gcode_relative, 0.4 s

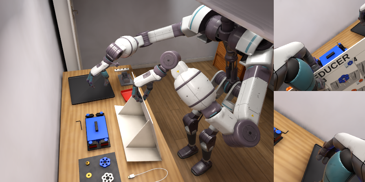R 762 -345 127, -1 0 -100, 97 -26 -1, 60, tips 21 18 153, 34 98 154, 9 98 154. L 672 54 273, 1 0 -100, -94 33 -1, 0, tips 22 -47 153, 29 -67 154, 6 -66 154. Base. Camera 1109 751 943, -40 -69 -61, -87 49 3

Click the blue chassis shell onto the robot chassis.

T1 G91 G1 X0.0 Y0.0 Z0.0 A0.0 B0.0 C0.0 S60.3
T2 G91 G1 X55.5 Y-7.8 Z-20.4
